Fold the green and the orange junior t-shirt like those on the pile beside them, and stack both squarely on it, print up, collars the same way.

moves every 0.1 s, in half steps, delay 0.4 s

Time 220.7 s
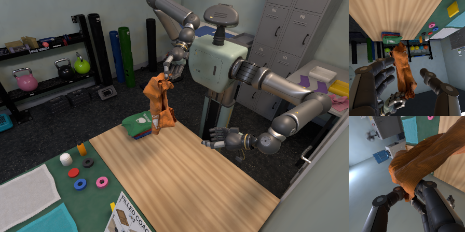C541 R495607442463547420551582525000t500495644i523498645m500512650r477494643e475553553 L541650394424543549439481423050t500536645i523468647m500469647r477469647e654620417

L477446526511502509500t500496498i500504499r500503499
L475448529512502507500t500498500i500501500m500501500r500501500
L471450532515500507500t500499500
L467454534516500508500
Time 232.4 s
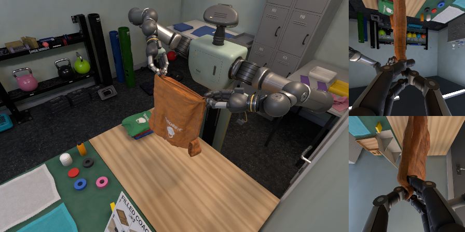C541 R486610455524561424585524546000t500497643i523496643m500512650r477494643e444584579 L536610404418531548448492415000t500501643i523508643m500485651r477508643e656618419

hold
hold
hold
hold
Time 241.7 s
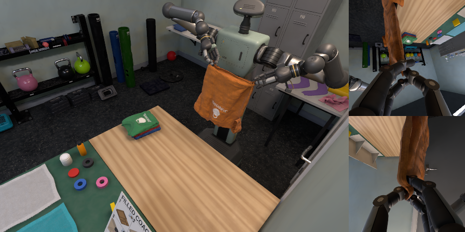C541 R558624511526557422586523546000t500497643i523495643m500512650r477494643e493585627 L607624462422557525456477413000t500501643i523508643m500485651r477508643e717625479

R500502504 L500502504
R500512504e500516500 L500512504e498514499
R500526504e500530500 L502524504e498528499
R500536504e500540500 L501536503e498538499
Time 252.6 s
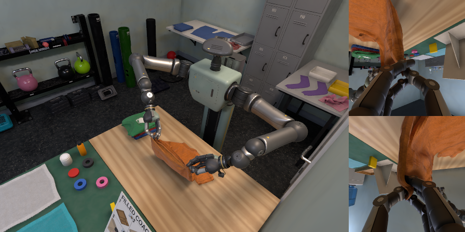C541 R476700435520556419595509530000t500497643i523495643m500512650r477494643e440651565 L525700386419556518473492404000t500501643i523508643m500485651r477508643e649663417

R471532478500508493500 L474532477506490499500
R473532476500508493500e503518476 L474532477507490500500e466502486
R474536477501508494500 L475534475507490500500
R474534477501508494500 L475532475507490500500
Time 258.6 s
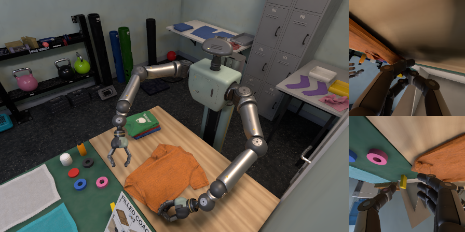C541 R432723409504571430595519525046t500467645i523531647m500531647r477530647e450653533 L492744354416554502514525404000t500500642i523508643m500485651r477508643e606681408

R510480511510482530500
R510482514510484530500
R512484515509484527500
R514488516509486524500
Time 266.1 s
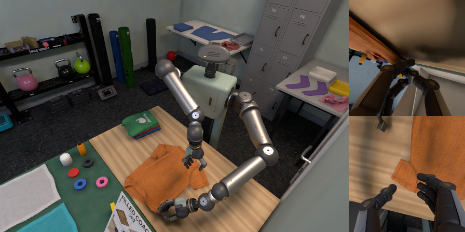C541 R535718402509599490418513555044t500468645i523530647m500530647r477530647e492616473 L492744354416554502514525404000t500500642i523508643m500485651r477508643e614681396

L498496508
hold
hold
hold
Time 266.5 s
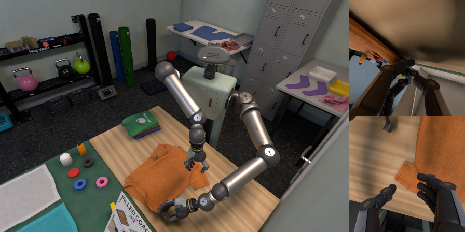C541 R536718399509599490416513553044t500468645i523530647m500530647r477530647e492616470 L492744354416554502514526404000t500500642i523508643m500485651r477508643e615681394

hold
hold
hold
hold
Re487518490
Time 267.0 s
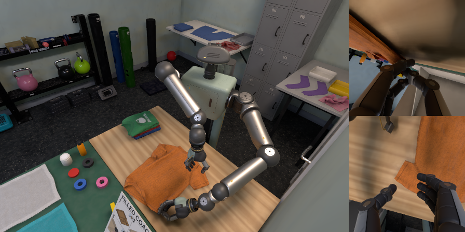C541 R537718399509599490416513553044t500468645i523530647m500530647r477530647e492616470 L492744354416554503514526404000t500500642i523508643m500485651r477508643e615681394

R501498503e474534481
Re470540477
Re474542477
Re476546478
R502498501e479550477
R504500500500502500500t500503500i500497500m500497500r500497500e489542479
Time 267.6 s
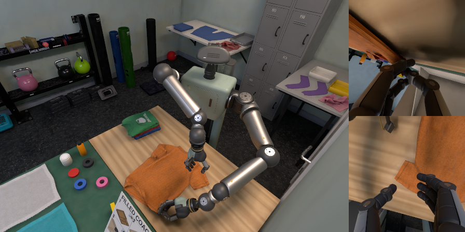C541 R537718399510599490417513553044t500468645i523530647m500530647r477530647e487621467 L492744354416554503514526404000t500500642i523508643m500485651r477508643e615681395

R507508500502508501500t500503499i500498499m500498499r500498499e509526485
R514518497502516504500t500501500i500499500m500499500r500499500e527516486
R520528494505524503500t500502500i500499500m500498500r500499500e542520481
R526538492507528504500t500507499i500497500m500496500r500496500e547532477
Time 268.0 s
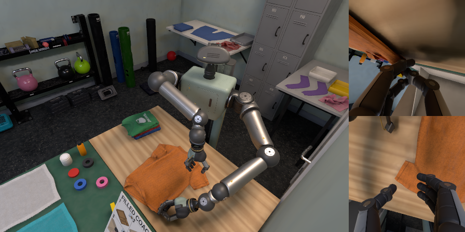C541 R537718399510599490417513554044t500468645i523530647m500530647r477530647e482630463 L492744354416554503514526404000t500500642i523508643m500485651r477508643e615681395

R523546493507530504500t500501500i500501500m500499500r500499500e545542476
R520548494505530503500i500499500r500499500e544542478
R515550495505532503500
R513552498505530503500
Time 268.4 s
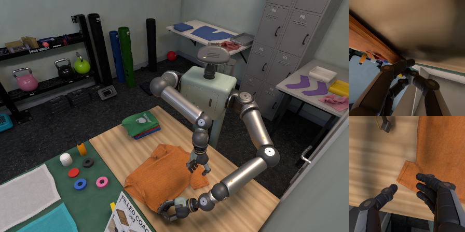C541 R540723398507600493425510565039t500471645i523528646m500528647r477528647e490635459 L492744354416554503514526404000t500500642i523508643m500485651r477508643e615681395

R510550499504526505500
R508544498502522504500e528556485
R508532498501516503500e514572485
R501522503501510503500e505568489
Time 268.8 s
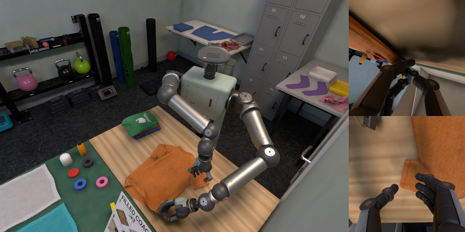C541 R544734396503600497442504581037t500472645i523527646m500527647r477527647e498644455 L492744354416554503514526404000t500500642i523508643m500485651r477508643e615681394

Re503538495
R497502505
hold
hold
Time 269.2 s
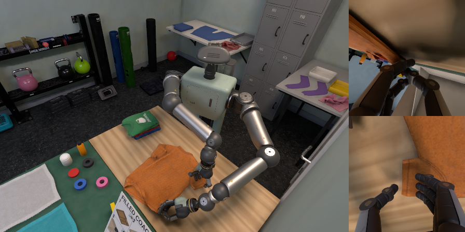C541 R546743395500600499454501589038t500472645i523527646m500527647r477527647e501657452 L492744354416554503514526404000t500500642i523508643m500485651r477508643e615681394

hold
hold
R500502504
R499506506
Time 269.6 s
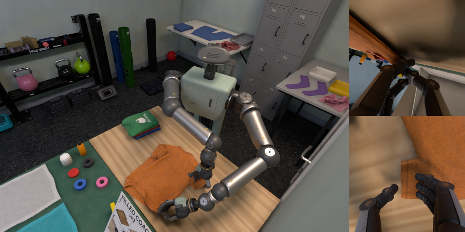C541 R546744396499600499455500589038t500472645i523527646m500527647r477527647e501658452 L492744354416554503514526404000t500500642i523508643m500485651r477508643e615681394

R499508506500502500500e504496500
R497508505e504492500
R497508505e504494500
R497508505e503502499
R500508504e504498500
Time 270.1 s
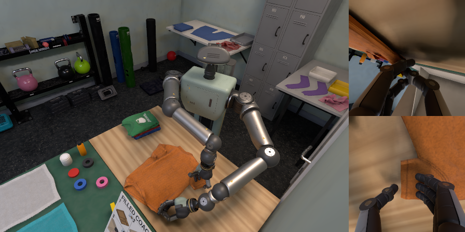C541 R546745396499600499455500590038t500472645i523527646m500527647r477527647e501658452 L492744354416554503514526404000t500500642i523508643m500485651r477508643e615681394

R498508503
R498508503
R501498503
Ri500501500
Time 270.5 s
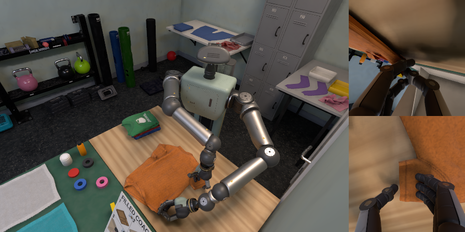C541 R545747396499600499456500590038t500472645i523527646m500527647r477527647e501657452 L492744354416554503514526404000t500500642i523508643m500485651r477508643e615681395

Rr500501500
hold
R498498503
hold
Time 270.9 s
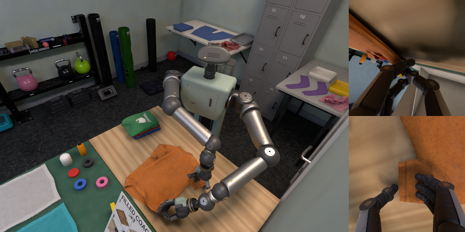C541 R545748396499600499456500590037t500472645i523526646m500527647r477527646e501657452 L492744354416554503514526404000t500500642i523508643m500485651r477508643e615681395

hold
R500502504
hold
Rr500501501
R499502502r500501501
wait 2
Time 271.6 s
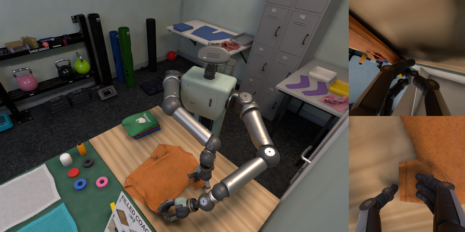C541 R545748396499600499456500590037t500472645i523527646m500527646r477527646e501657452 L492744354416554503514526404000t500500642i523508643m500485651r477508643e615681394

hold
R500504504t500502500i500498500m500498500r500498500
R499504506t500505500i500496500m500495500r500495500
R498502508
R498502508t500504500i500496500m500496500r500496500
R498502508t500504500i500496500m500496500r500496500
R496502510t500504500i500496500m500496500r500496500
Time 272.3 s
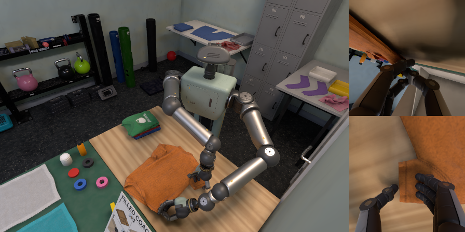C541 R545748397499600500456500590034t500473645i523525646m500525646r477525646e501657452 L492744354416554503514526404000t500500642i523508643m500485651r477508643e615681394

R496502510t500504500i500496500m500496500r500496500
R498502508t500504501i500496501m500496501r500497501
R498502508t500504500i500497501m500497501r500497501
R496502510t500505500i500496501m500496501r500497501
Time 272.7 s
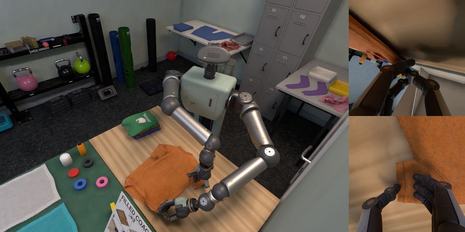C541 R545748398499600499456500590024t500478645i523520646m500520646r477520646e499657452 L492744354416554503514526404000t500500642i523508643m500485651r477508643e615681394

R496502510t500505499i500495500m500496500r500496500
R496502510t500505500i500495500m500496500r500496500
R496504510t500505500i500495500m500496500r500496500
R496502510t500504500i500496500m500496501r500497501
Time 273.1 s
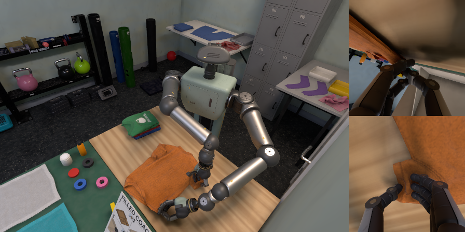C541 R544748399499600499456500590015t500482645i523515646m500515646r477515646e497656452 L492744354416554503514526404000t500500642i523508643m500485651r477508643e615681394

R498502508t500505500i500496500m500497501r500497501
Rt500505500i500496501m500496501r500497501
Rt500505500i500496501m500496501r500496501
Rt500506499i500495500m500495500r500496500
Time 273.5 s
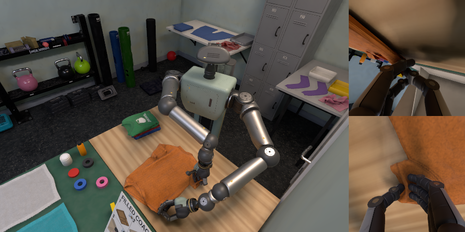C541 R543748400499600499456500590005t500487645i523509646m500509646r477509646e495656452 L492744354416554503514526404000t500500642i523508643m500485651r477508643e615681394

Rt500502499i500494499m500499499r500495500
Rt500504498i500498499m500497499r500499500
Rt500509496i500497498m500495498r500498499
R498502503t500513495i500496498m500492498r500496498
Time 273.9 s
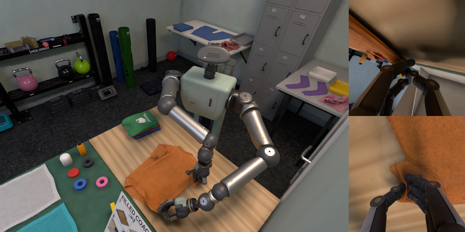C541 R543748401499600499456500590001t500489646i523505647m500507647r477505647e495656452 L492744354416554503514526404000t500500642i523508643m500485651r477508643e615681394

Rt500516493i500494498m500490497r500495498
Rr500496498
hold
Ri500498499
hold
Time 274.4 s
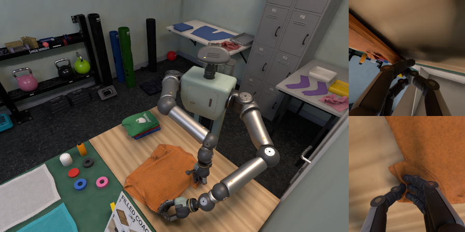C541 R543748401499600499456500590000t500490646i523500645m500508647r477501645e495656452 L492744354416554503514526404000t500500642i523508643m500485651r477508643e615681394

hold
R498496503500498500500 L498494503499498497500
R497486505498494499500e495480504 L498490503500496496500
R495474509497492498500e489466507 L497484505501494491500
R491466511498490496500e484470507 L496482507500492488500
R490464513498490496500r500499500 L492480509501492487500
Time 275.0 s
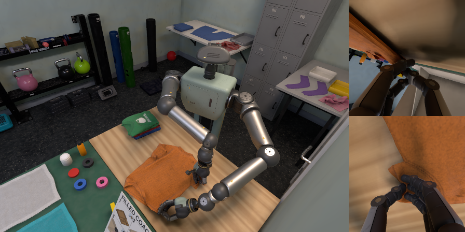C541 R543748401499600499456500590000t500490646i523497644m500508647r477499644e495656453 L492744354416554502514526404000t500500642i523508643m500485651r477508643e615681394

R488468512497490498500m500486494 L492482509501492487500
R488470512497490498500 L491482506500492488500
R487470513499490497500 L490482508500492488500
R485470517499490497500 L491482511501492487500
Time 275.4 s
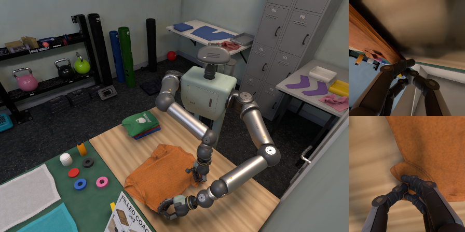C541 R542742402501600497450503587000t500494644i523497644m500511649r477499644e490649454 L492741354420560498520525405000t500500642i523508643m500485651r477508643e614677394

R484472518497490498500e474470515 L491484511499492486500
R480474521497490498500e474462519 L489484510499492486500
R477474521497490498500e472470518 L488484512500492488500
R477478521499490497500 L487484513500492488500
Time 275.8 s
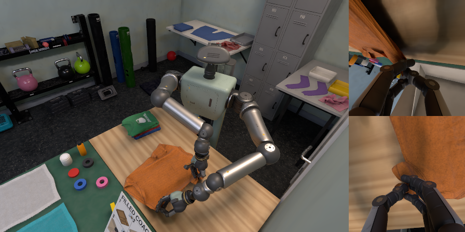C541 R539736404503600496444505583000t500494644i523497644m500511649r477498644e484645457 L490737356426567494528523407000t500500642i523508643m500485651r477508643e610672393

R476480523499490497500 L484486514501492487500
R476484523497490498500 L484488514501492487500
R476486523497490498500 L486490515500490488500
R475488525497490498500 L486488515500490488500
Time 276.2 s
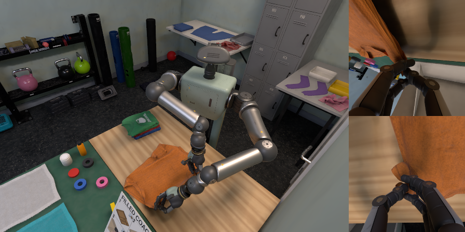C541 R535730408505600493438508578000t500494644i523497644m500511649r477498644e478638461 L488734357433574490536520409000t500500642i523508643m500485651r477508643e605668393

R474488526497490498500 L484490514501492487500
R474490526499490497500 L483494516499492486500
R474492526499490497500 L482494517498492487500
R474494526498492496500 L482494517500492488500
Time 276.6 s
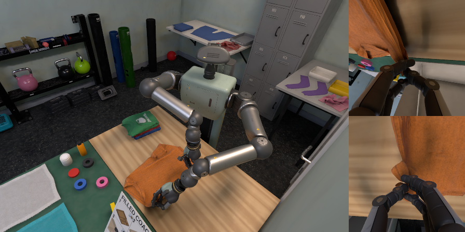C541 R530727412507599492432511573000t500495644i523497644m500511649r477498644e469635465 L485732360441580486544517412000t500500642i523508643m500485651r477508643e598663394

R475496525496492495500 L483494516500492488500
R475500525496490495500 L482494517501492487500
R473504525496490495500 L481496519501492487500
R475506525495490492500e451522526 L481498519498490487500
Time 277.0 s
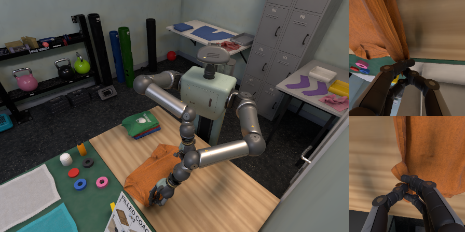C541 R524725417509599491427513567000t500495644i523497644m500511649r477498644e461635470 L482731363450585483551513415000t500500642i523508643m500485651r477508643e589660395

R476506523495490492500e450526528 L480498518495490490500
R476508523495492492500e455518531 L480500518494492491500
R479508522495492492500e459516531 L481504519492492490500
R480508521494490494500 L480506521492490490500
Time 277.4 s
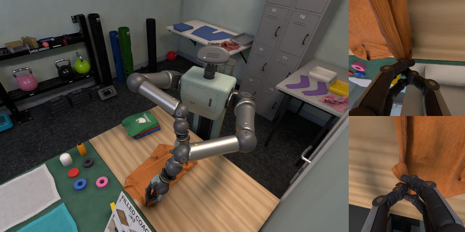C541 R519726422514598488423518561000t500495644i523497644m500511649r477498644e451637476 L478731366459589481557508418000t500500642i523508643m500485651r477508643e578657398

R480510521494490494500 L479508522493490489500
R480514521495490492500 L481508519493492489500
R481516519495490492500 L482508517494492491500
R482518517495492492500 L483510516494490491500
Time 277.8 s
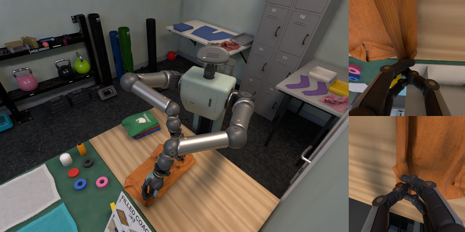C541 R514728427521597486420525555000t500495644i523497644m500511649r477498644e442640483 L474731369468591474562500422000t500500642i523508643m500485651r477508643e568656402

R484518518495492492500 L485514517492490490500
R485520517494490494500 L485516517492492490500
R486522515493490493500 L488516516492492490500
R489522514495490492500 L490516513492492490500
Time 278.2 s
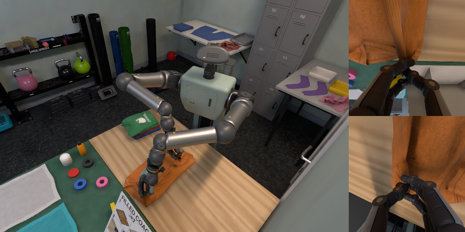C541 R509731431527595484418531548000t500495644i523497644m500511649r477498644e434645490 L469733373476591467567491427000t500500642i523508643m500485651r477508643e557656409

R490522513495492492500 L491518511494492491500
R490524508494492494500 L490518508494490491500
R492526509494490494500 L493518507492490490500
R495522509495492492500 L496518507491492492500
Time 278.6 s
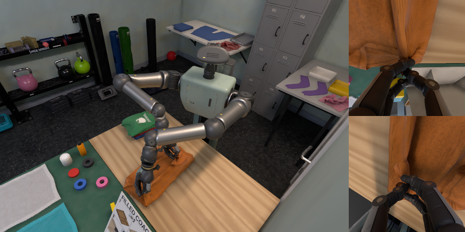C541 R506736434533593482417538540000t500495644i523497644m500511649r477498644e429651496 L466737376486591461571482432000t500500642i523508643m500485651r477508643e546659417

R496520507496492495500 L497514505494494494500
R498516503498494496500 L498510503495496497500
R501510503498496496500 L502506504495496497500e476528532
R502504501 L508504502e487526520
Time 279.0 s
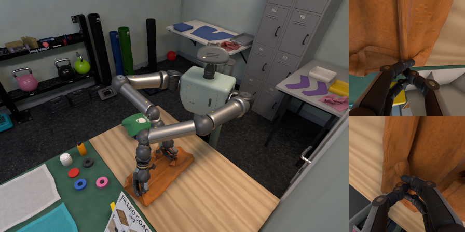C541 R503742436539590481416543533000t500495644i523497644m500511649r477498644e425656501 L464742378495589455574473438000t500500642i523508643m500485651r477508643e536663427

R502500501
L507498500500500500500
hold
hold
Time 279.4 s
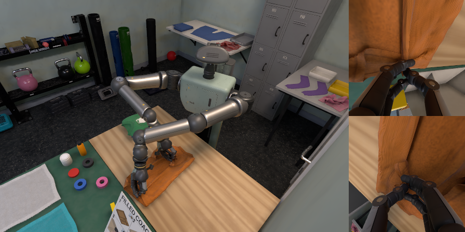C541 R503745437543588481416547529000t500495644i523497644m500511649r477498644e424659503 L463744378500588452575469442000t500500642i523508643m500485651r477508643e532668433

hold
hold
R504498500 L506498501
R506498499 L509498501
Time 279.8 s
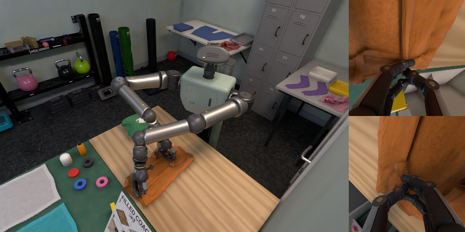C541 R502745437543588481416547529000t500495644i523497644m500511649r477498644e424659503 L463744378500588452575468442000t500500642i523508643m500485651r477508643e532668433

hold
hold
hold
R499498502 L503498502
R498498503 L499498502
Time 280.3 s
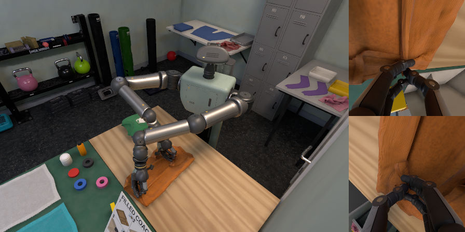C541 R503745436543588481416547529000t500495644i523497644m500511649r477498644e424659503 L463744378500588452575468442000t500500642i523508643m500485651r477508643e533668432

R495500504e501502503 L493496500501502503500e491520515
R495500504e498496503 L498498499499500502500e496526507
R495498504 L507504497e498522503
R497498505 Le498514503
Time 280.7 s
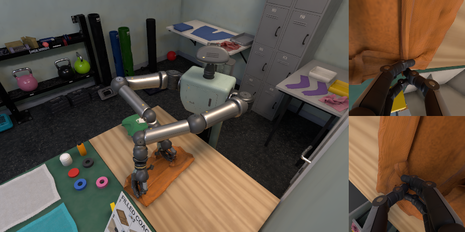C541 R502745436543588481416547529000t500495644i523497644m500511649r477498644e424659503 L463744378500588452575469442000t500500642i523508643m500485651r477508643e532668433

R498500503 L504500500500500500500e498508503
Le498504503
hold
hold
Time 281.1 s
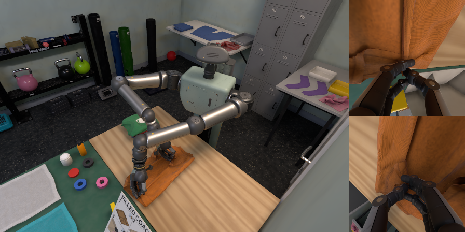C541 R501745437543588481416547528000t500495644i523497644m500511649r477498644e423658505 L462745378499588452575469441000t500500642i523508643m500485651r477508643e532672433

R503498502503502507500 L503496502502500504500
R503498502507502511500t500506497i500503501m500489495r500503501 L503496502505502508500t500497497i500495501m500516493r500495501
R504498500509502515500t500495500i500513502m500498497r500512502 L506498501504502509500t500509501i500484503m500505495r500484503
R503498499509502515500t500486501i500517502m500506497r500518502 L506500501504502509500t500519502i500479502m500496496r500480502
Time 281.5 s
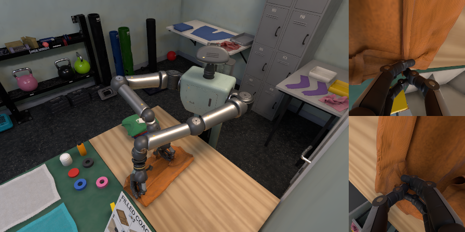C541 R500745437543588481416547529000t500495644i523497644m500511649r477498644e423658505 L462745378500588453575469441000t500500642i523508643m500485651r477508643e532673433

R500498500509502515500t500484502i500517502m500508498r500518502 L503498502504502509500t500521503i500476502m500494496r500477502
R498498503508502514500t500487501i500513501m500508499 L502498504506502509500t500518502i500482501m500492498
R498498503507502516500t500494500 L500498504506502509500t500508501i500489501m500496500
R496500502508502517500r500502500 L498498503506502509500i500493502
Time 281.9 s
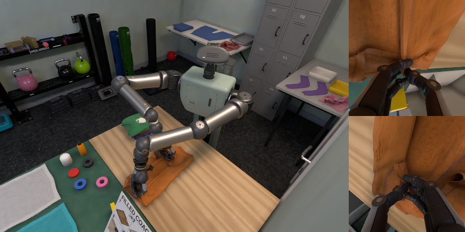C541 R501745437534593486413537533003t500491644i523506646m500511647r477507646e427654498 L462745378494589455575475439003t500507643i523496645m500486648r477496645e538674425

R492500505510504518500 L498498503508502510500
R490500505510504518500 L495496504507502511500
R489498507510502518500 L494496506507502511500t500499500i500497501
R489498507510502518500 L493498507508504510500
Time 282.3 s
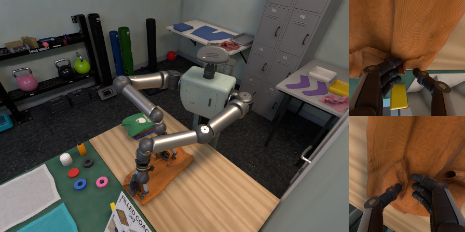C541 R499745438523597491410524536022t500480645i523519647m500519646r477519647e432650491 L461745378488590459576482437025t500522645i523480646m500480646r477480646e542675420

R487498506508502514500 L491498506506504509500
R486498508504500512500 L491496506505502508500i500499500
R482496510503500511500 L493494507505502508500i500501500
R482494510503500511500 L493494507506502509500
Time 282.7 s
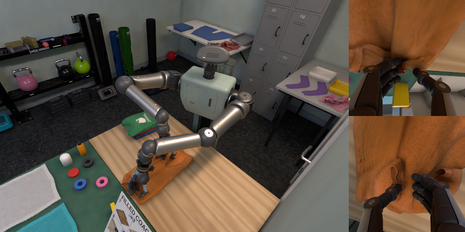C541 R496745439510600498409509540022t500480645i523519647m500519646r477519647e437647485 L459745379480591465576492435025t500522645i523478647m500480646r477480646e546677417

R485492509504500509500 L494492506505502508500i500502500
R489490507502500508500 L497490505505502508500
R489480507499504502500 L504480505506502506500
R490466508494506494500 L509466505507502507500
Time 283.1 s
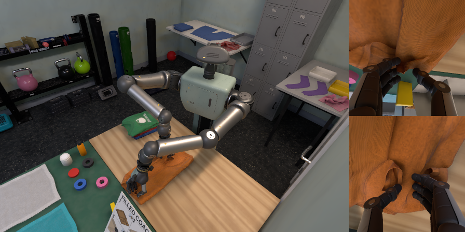C541 R492745441501600501408501540022t500480645i523519647m500519646r477519647e439644484 L456744380474592469575499434024t500522645i523478647m500480646r477480646e548678415

R490454508489508491500 L511454509507502507500
R490448508489510491500e473480551 L514448511506502506500
R487452506494516491500e475482548 L518450513507502504500
R484458507496524491500 L520456513507500500500e511470490
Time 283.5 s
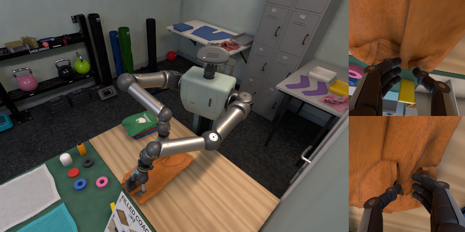C541 R489741442500600500409500543022t500480645i523519647m500519646r477519647e437642487 L456740381469591474574506433024t500522645i523480647m500480646r477480646e551678412

R480462509496526491500 L526458511508500498500e512458488
R475464513496526491500 L532458513508502498500e519462484
R473464514498526492500 L543458515508502498500e528460482
R470464514496526491500 L547456515508502498500e539448479
